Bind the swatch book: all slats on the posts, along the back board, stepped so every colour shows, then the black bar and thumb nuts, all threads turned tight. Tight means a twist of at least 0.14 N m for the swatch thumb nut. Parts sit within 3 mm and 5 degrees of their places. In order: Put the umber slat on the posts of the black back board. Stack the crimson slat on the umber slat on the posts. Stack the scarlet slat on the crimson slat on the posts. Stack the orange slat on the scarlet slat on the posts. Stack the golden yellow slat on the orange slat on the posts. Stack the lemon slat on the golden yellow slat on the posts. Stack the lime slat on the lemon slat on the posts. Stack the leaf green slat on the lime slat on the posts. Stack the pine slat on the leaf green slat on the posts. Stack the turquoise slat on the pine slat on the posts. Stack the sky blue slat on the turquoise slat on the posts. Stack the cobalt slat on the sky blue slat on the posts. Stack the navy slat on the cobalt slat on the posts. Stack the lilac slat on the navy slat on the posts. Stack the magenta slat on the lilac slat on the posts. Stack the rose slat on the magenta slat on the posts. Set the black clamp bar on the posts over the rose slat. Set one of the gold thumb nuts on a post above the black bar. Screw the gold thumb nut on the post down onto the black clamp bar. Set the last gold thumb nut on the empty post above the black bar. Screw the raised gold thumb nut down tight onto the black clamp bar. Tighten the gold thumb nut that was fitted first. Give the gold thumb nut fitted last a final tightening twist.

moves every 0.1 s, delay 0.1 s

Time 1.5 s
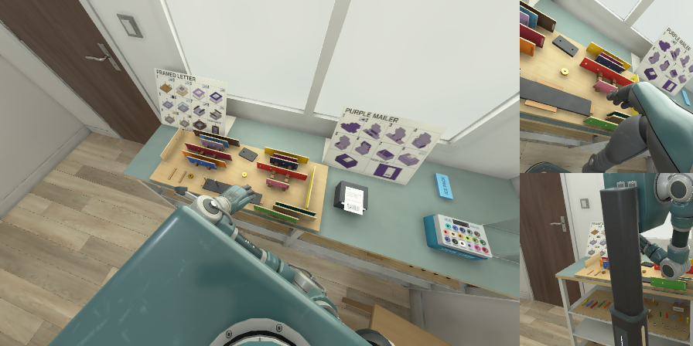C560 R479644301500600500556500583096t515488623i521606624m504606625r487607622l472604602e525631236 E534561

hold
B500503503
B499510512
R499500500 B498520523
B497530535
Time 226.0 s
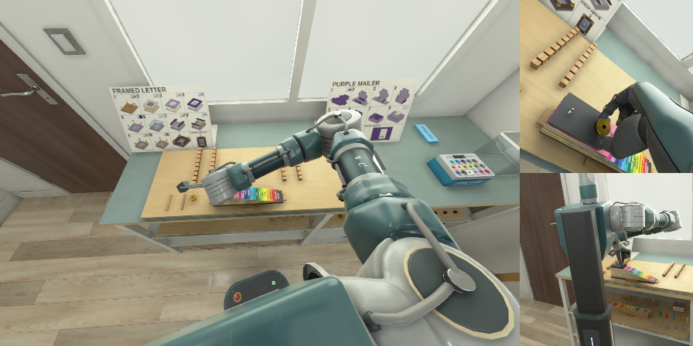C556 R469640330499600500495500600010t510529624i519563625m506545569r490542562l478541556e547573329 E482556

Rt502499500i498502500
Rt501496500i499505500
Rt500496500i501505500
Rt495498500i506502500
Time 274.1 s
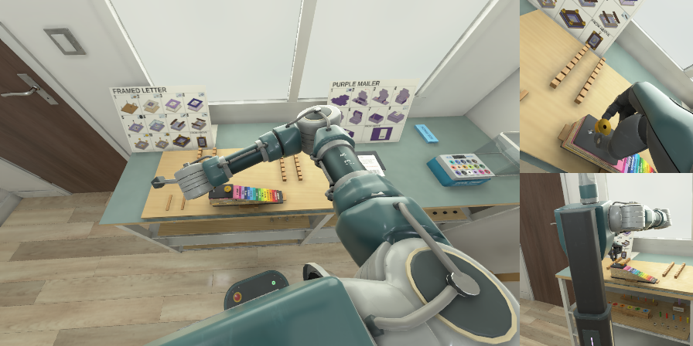C556 R455635330499600500494500600010t515529624i515564625m507545563r490543556l478541551e534572330 E482556

R499506498
R499505499
R499505499
R499505499
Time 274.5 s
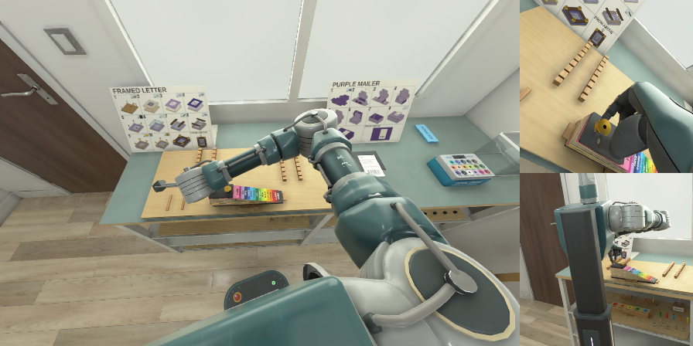C556 R455638329499600500494500600010t515529624i515564625m507545563r490543556l478541551e533574329 E482556

R499504499
R500504499
R500503499
R499502499
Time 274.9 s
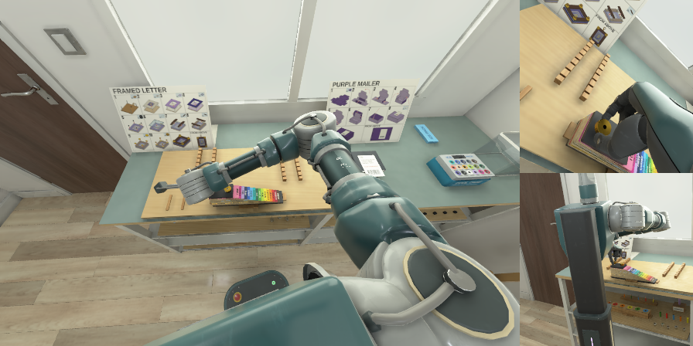C556 R454640329499600500494500600010t515529624i515564625m507545563r490543556l478541551e533575329 E482556

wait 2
Rt501511497i502489497m500500501
Rt500500499i500500499m500500502r500499501l500500501
Rt499495500i500505500r500499502l500499502
Rt496496500i504504500m500500503r500499503
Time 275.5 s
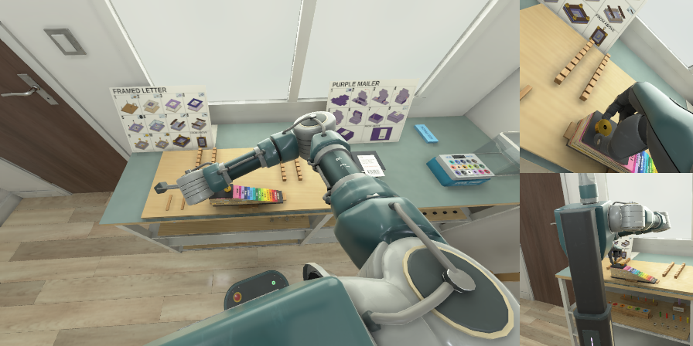C556 R454640329499600500494500600012t514528624i515565625m507545564r490543556l478541551e533575329 E482556

Rt490500500i509501500l501499502
Rt486505500i513495500m500500502r500500502l501500502
Rt488508500i512493500
Rt495508500i505492500m500500501r500500501l500500501
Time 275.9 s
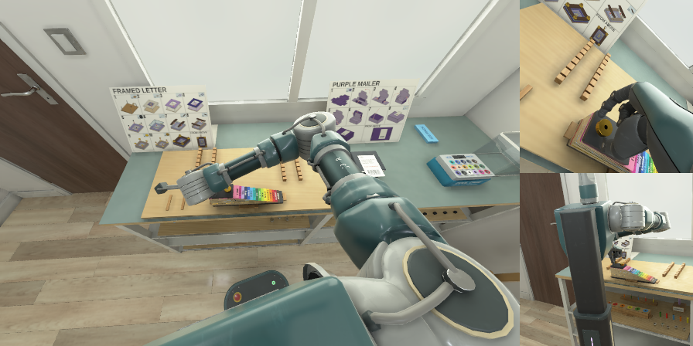C556 R454641329499600500494500600012t502528624i527565625m507545567r490542559l479540554e533575329 E482556

Rt504510500i498491499m500500501r500500501l500500501
Rt509512499i493488497m500500501
Rt512509499m500500501
Ri496493497
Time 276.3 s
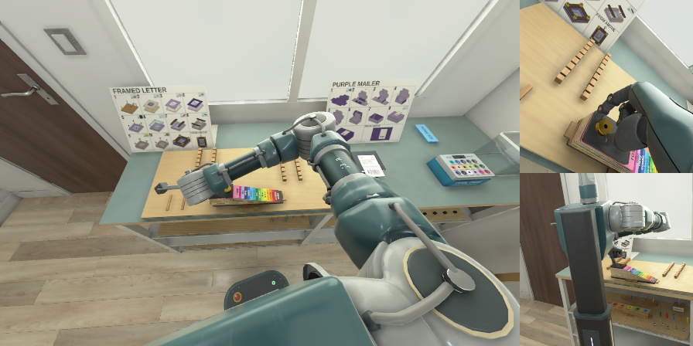C556 R454641329499600500494500600002t501534624i527557625m507545568r490542561l478540555e533575329 E482556

Rt511508499i496493497m500500501
Rt511509498i495493497r500500501l501500501
Rt511510498i494493497
Rt512511497i494492497
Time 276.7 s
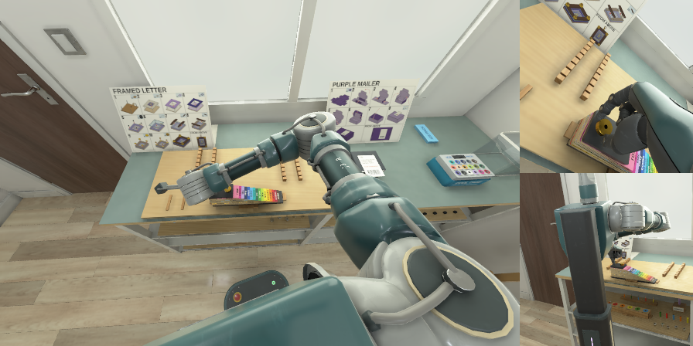C556 R454641329499600500494500600006t504531625i525559625m507545569r490542561l479540556e533575329 E482556

Rt512512496i495492496
Rt512513496i496490496
Ri497489496
Rt503501499i496501500
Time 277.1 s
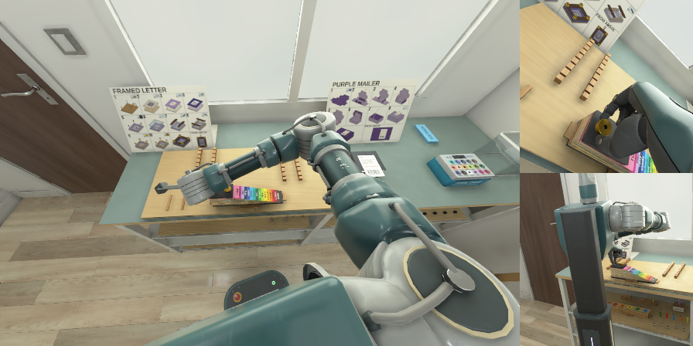C556 R454641329499600500494500600010t512528625i518563625m507545569r490542562l479540556e533575329 E482556

Rt501498499i498503500
Rt501496500i500505500
Rt499497500i502504500
Rt493500500i507501500
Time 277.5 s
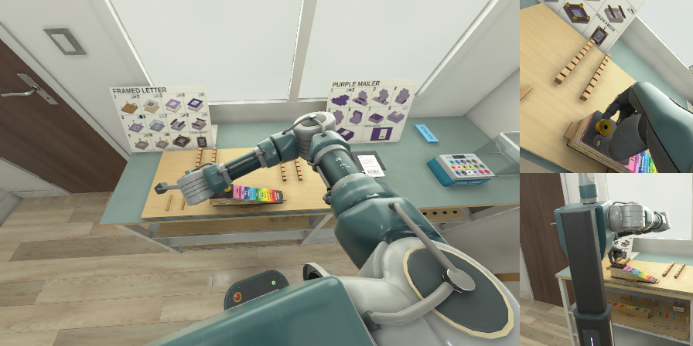C556 R454641329499600500494500600016t514525624i515567625m507545569r490542562l479540556e533575329 E482556

Rt487504500i512497500
R500500499t486507500i513493500
Rt491508500i508493500
Rt500510500i500491499
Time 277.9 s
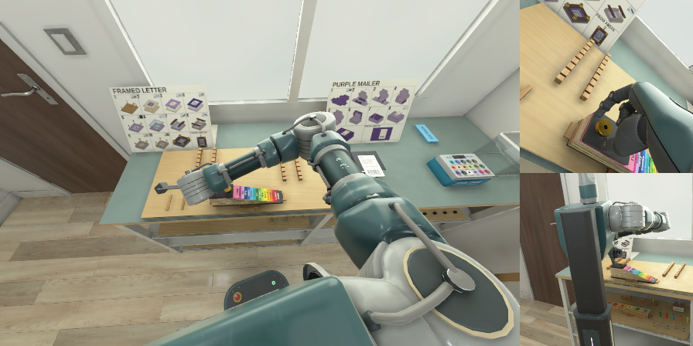C556 R454641329499600500494500600010t500529625i530563626m507545569r490542562l479540556e533575329 E482556

Rt508512499i495489497
Rt511513498i494488496
Rt511508499i495492497
Rt511508499i495493497
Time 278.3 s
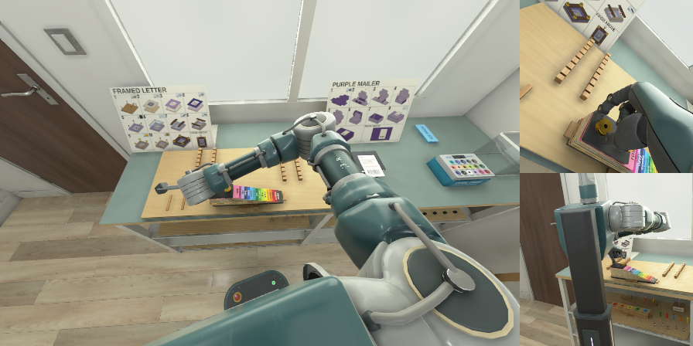C556 R455641329499600500494500600001t501535624i528557625m507545569r490542562l479540556e533575329 E482556

Rt512508498i495493497
Ri495493497
Rt512510497i494492497
Rt512511496i494492496
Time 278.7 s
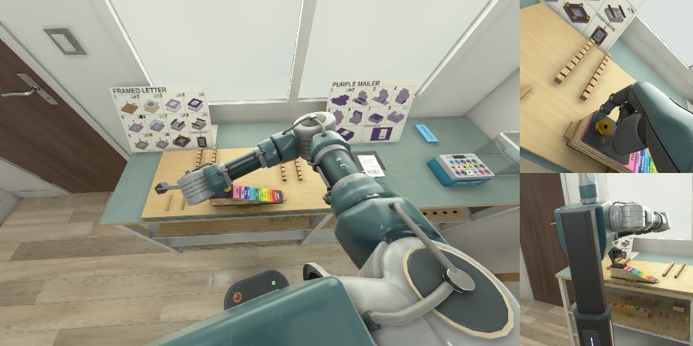C556 R454641329499600500494500600006t505531625i524560625m507545569r490542562l479540556e533575329 E482556

Rt512512496i495491496
Ri496490496
Rt509514496
Rt502500499i497502500
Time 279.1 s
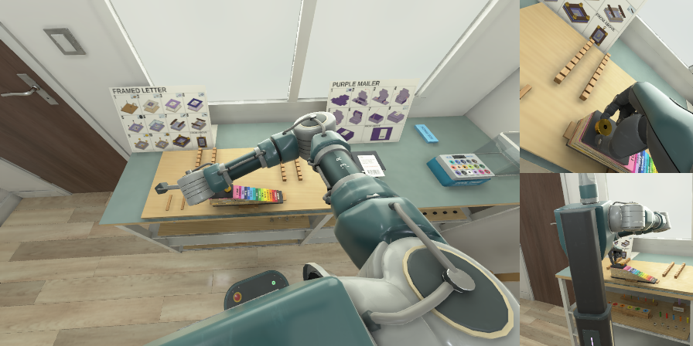C556 R455641329499600500494500600011t513528624i517563625m507545569r490542562l479540556e533575329 E482556

Rt501497499i499505500
Rt499497500i500505500
Rt495498500i505503500
Rt489502500i510499500
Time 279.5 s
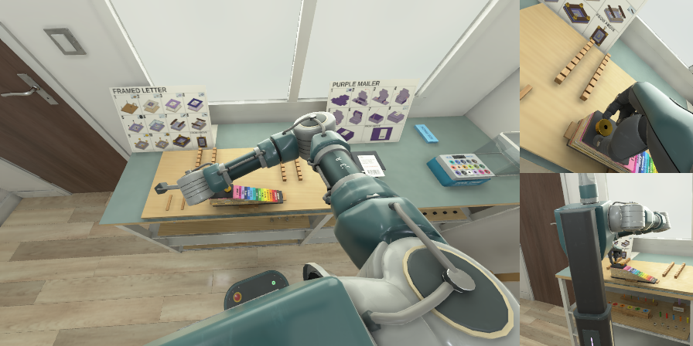C556 R454641329499600500494500600016t514525624i516568625m507545569r490542562l479540556e533575329 E482556

Rt486506500i513494500
Rt488507500i511493500
Rt497508500i504492500
Rt505511499i497490498
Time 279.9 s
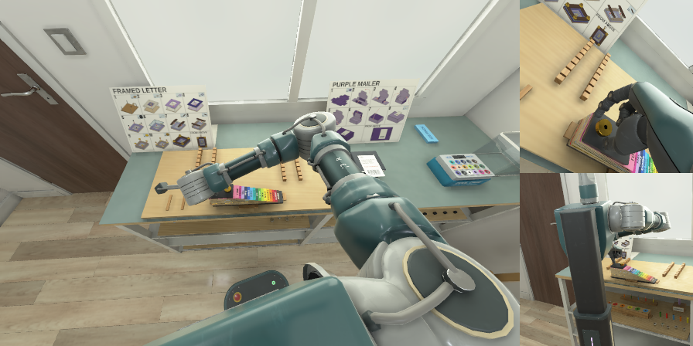C556 R454641329499600500494500600008t498531624i531562625m507545569r490542562l479540556e533575329 E482556

Rt510513499i493487497
Rt512509499i495492497
Ri495493497
Rt511508499
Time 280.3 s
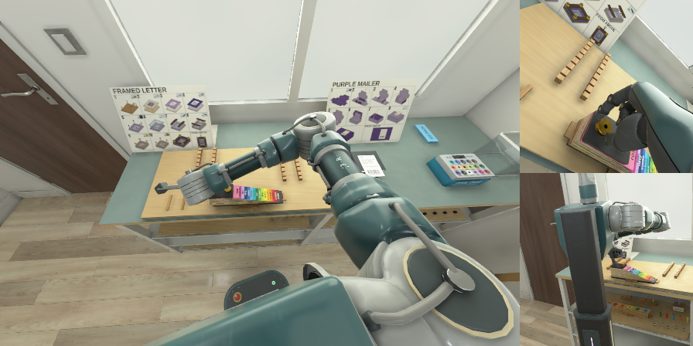C556 R454641329499600500494500600002t501534624i527557625m507545569r490542562l479540556e533575329 E482556

Rt511509498i495493497
Rt512510497i495492496
Rt512511496i494492496
Rt512512496i494491496
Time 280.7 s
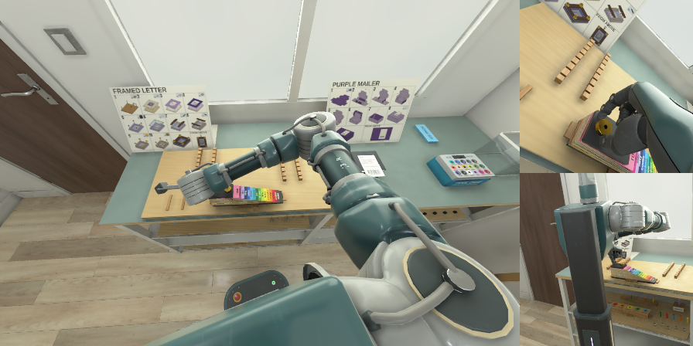C556 R454641329499600500494500600007t506530625i523560625m507545569r490542562l479540556e533575329 E482556

Rt511513496
Rt509514496i497489496
Rt503501499i497501500
Rt501498499i498504500
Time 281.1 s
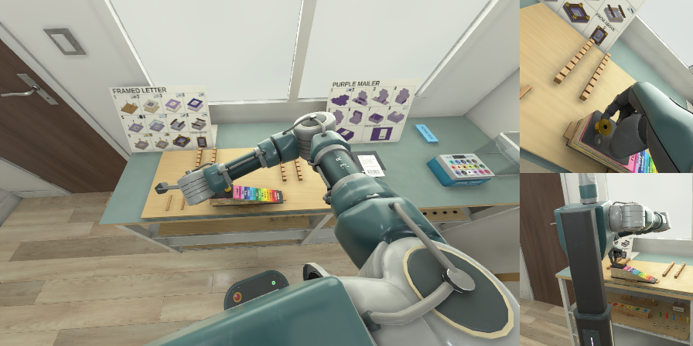C556 R455641329499600500494500600011t514528624i516563625m507545569r490542562l479540556e533575329 E482556

Rt501496499i500505500
Rt498498500i503503500
Rt492500500i509500500
Rt487505500i513496500
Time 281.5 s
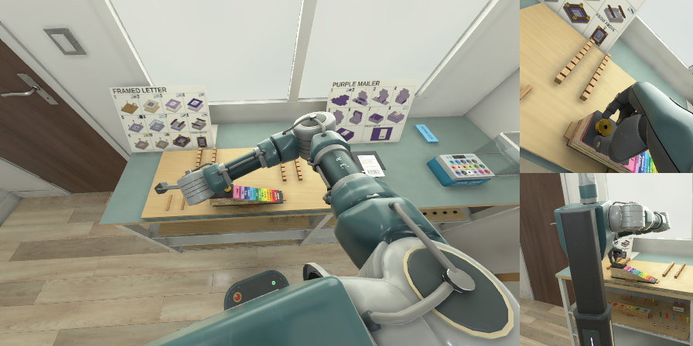C556 R454641329499600500494500600017t513525624i517568625m507545569r490542562l479540556e533575329 E482556

Rt486507500i512493500
Rt492508500i506493500
Rt501510500i499491499
Rt509512499i494488497
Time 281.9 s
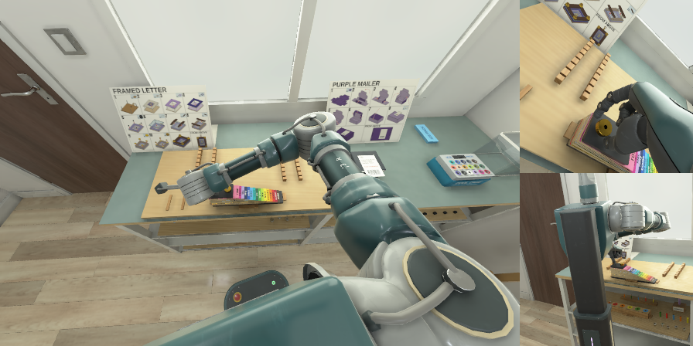C556 R454641329499600500494500600005t498532624i530561625m507545569r490542562l479540556e533575329 E482556

Rt511512499i494488497
Rt511508499i495493497
Rt511508499
Rt512508498i495493496
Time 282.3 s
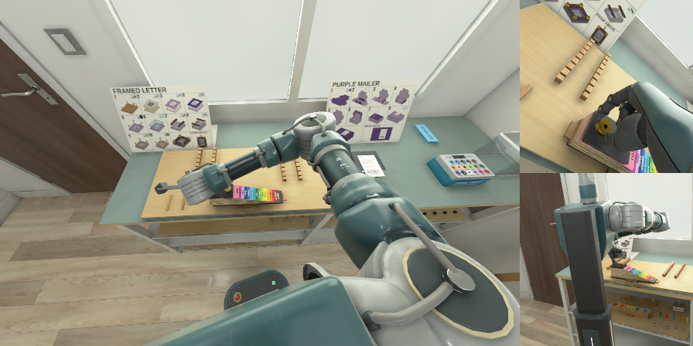C556 R454641329499600500494500600003t502534624i527557625m507545569r490542562l479540556e533575329 E482556

Rt512509498i494493497
Rt512510497i494492497
Rt512511496i494491496
Rt511513496i495490496
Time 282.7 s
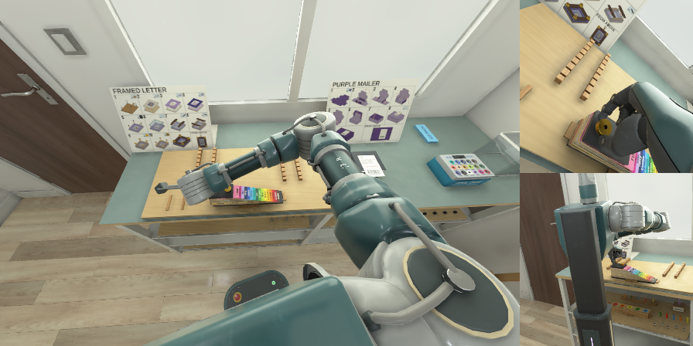C556 R454641329499600500494500600009t507529625i521561625m507545569r490542562l479540556e533575329 E482556

Rt510514496
Rt508514496i499489497
Rt502499499i499503500
Rt500496500i499505500
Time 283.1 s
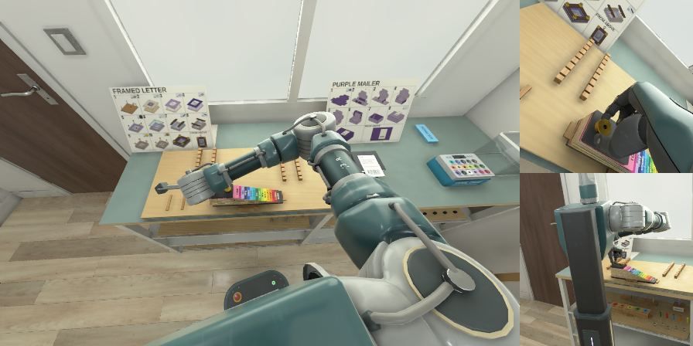C556 R455641329499600500494500600011t515528624i515564625m507545569r490542562l479540556e533575329 E482556

Rt499496500i501505500
Rt494499500i506502500
Rt488503500i511498500
Rt485507500i513494500
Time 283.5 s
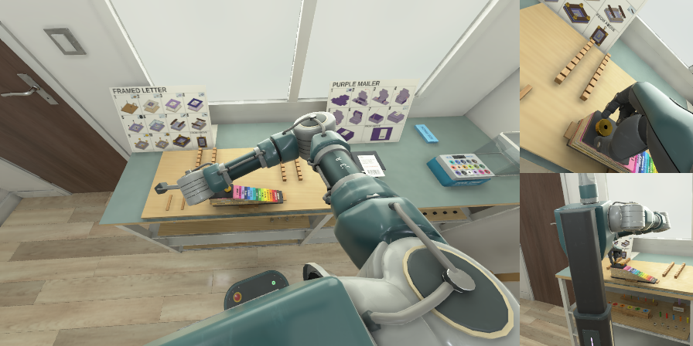C556 R454641329499600500494500600016t510525624i520568625m507545569r490542562l479540556e533575329 E482556

Rt490508500i509492500
Rt498509499i502491499
Rt507511499i496489498
Rt510512498i493488496
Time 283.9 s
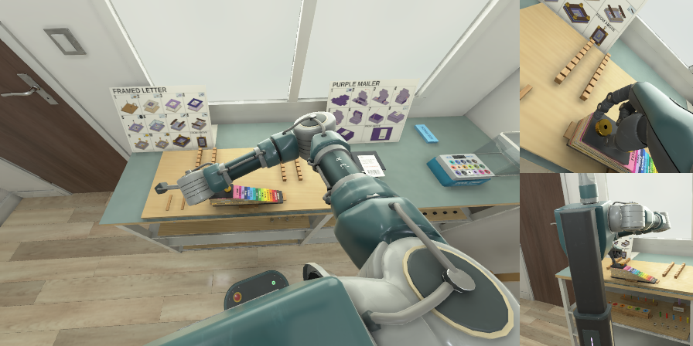C556 R455641329499600500494500600003t499534624i529558625m507545569r490542562l479540556e533575329 E482556

Rt512508499i495492497
hold
Rt511508499i495493497
Rt512509498
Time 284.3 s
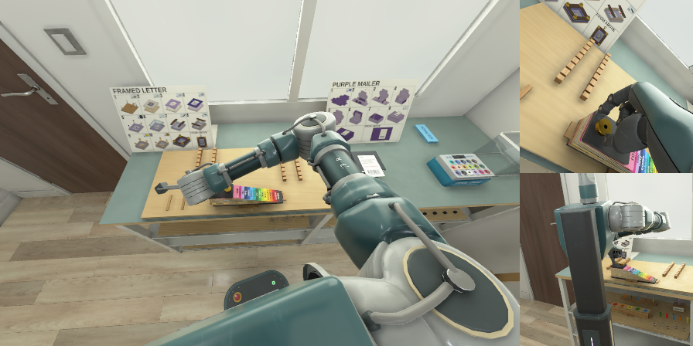C556 R455641329499600500494500600003t502533624i527558625m507545569r490542562l479540556e533575329 E482556

Rt512510497i494493496
Rt512511496i494492496
Rt511512496i494491496
Rt510513496
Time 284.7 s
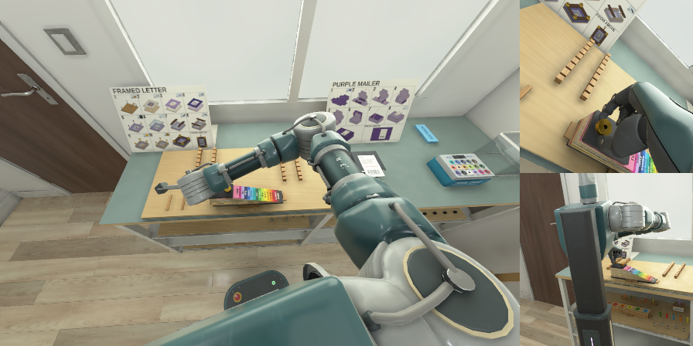C556 R455641329499600500494500600009t509529624i520562625m507545569r490542562l479540556e533575329 E482556

Rt508514496i498489497
Rt502500500i498502500
Rt501497500i499504500
Rt500496500i500505500
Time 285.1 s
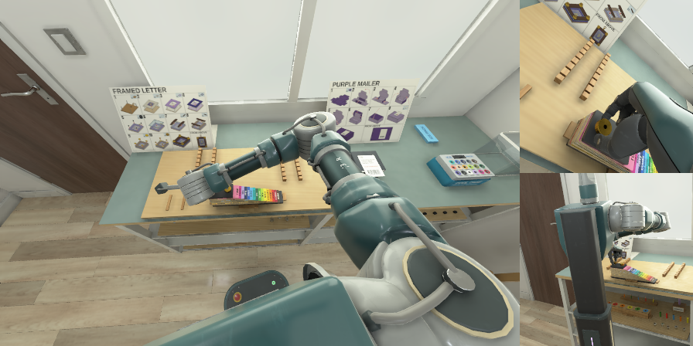C556 R455641329499600500494500600012t514528625i515565625m507545569r490542562l479540556e533575329 E482556

Rt497498500i504503500
Rt490501500i509499500
Rt486505500i513495500
Rt488508500i512493500
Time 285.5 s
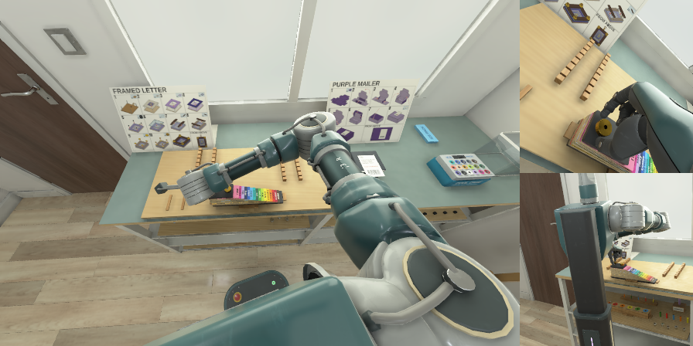C556 R454641329499600500494500600015t507526625i522567625m507545569r490542562l479540556e533575329 E482556

Rt495508499i505492499
Rt504510499i498490498
Rt509512499i493488497
Rt511509500
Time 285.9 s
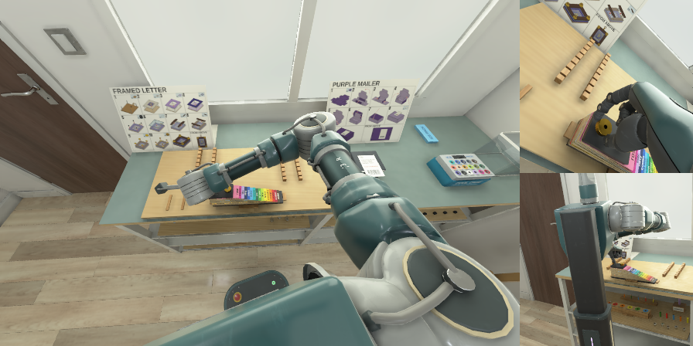C556 R455641329499600500494500600002t500534624i529557624m507545569r490542562l479540556e533575329 E482556

Rt511508499
Ri495493497
Rt511509498
Rt511510497i494493496
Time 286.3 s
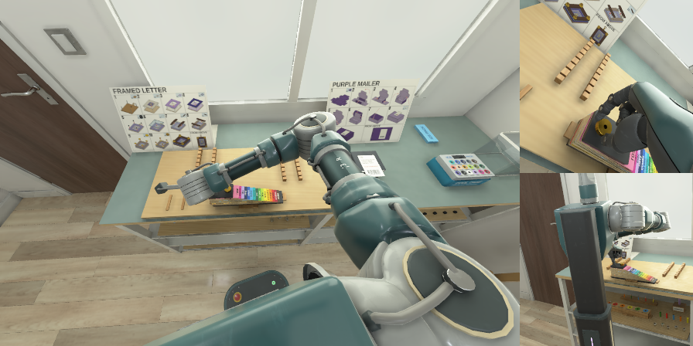C556 R454641329499600500494500600005t503532625i526558625m507545569r490542562l479540556e533575329 E482556

Rt512511496i494492496
Rt512512496i495491496
Rt511513496i496490497
Rt509514496i497489497
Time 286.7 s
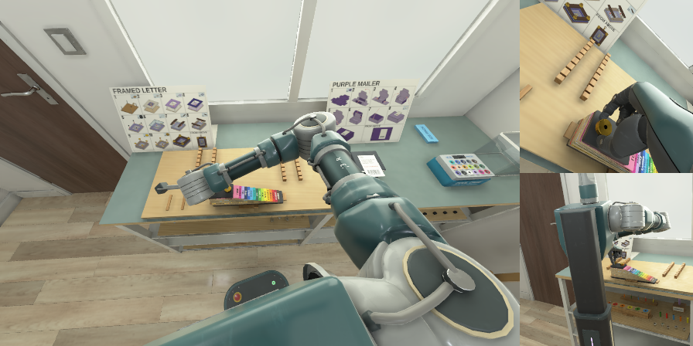C556 R455641329499600500494500600010t510529625i519562625m507545569r490542562l479540556e533575329 E482556

Rt503501499i496501500
Rt501498500i498503500
Rt500496500i499505500
Rt498497500i502504500
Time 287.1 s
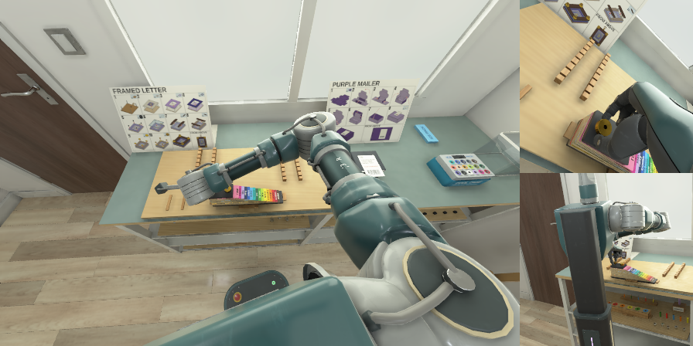C556 R454641329499600500494500600014t514527624i515566626m507545569r490542562l479540556e533575329 E482556

Rt493500500i507501500
Rt487504500i512496500
Rt486507500i513493500
Rt492508499i508493499
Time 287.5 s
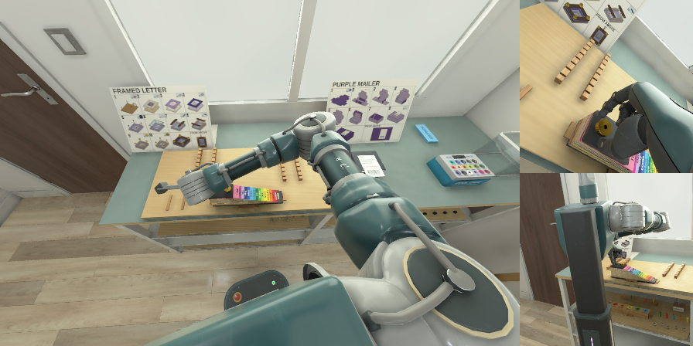C556 R454641329499600500494500600013t504527625i525566626m507545569r490542562l479540556e533575329 E482556

Rt501509499i501492498
Rt508512499i495489497
Rt510512499i493488497
Rt511508499i495492498
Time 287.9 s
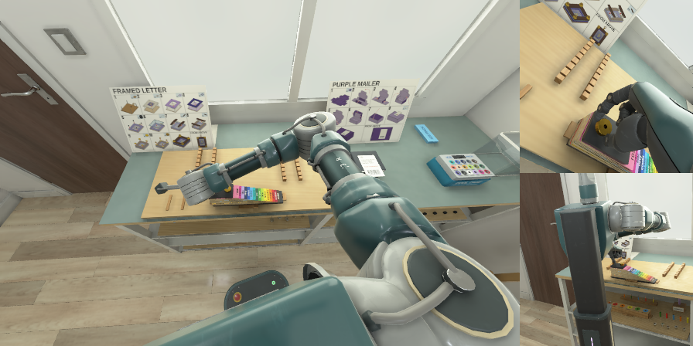C556 R455641329499600500494500600002t501534624i528557624m507545569r490542562l479540556e533575329 E482556

Rt511508499
Rt512508499i496493497
Rt512509498i495493497
Rt512510497i494493496
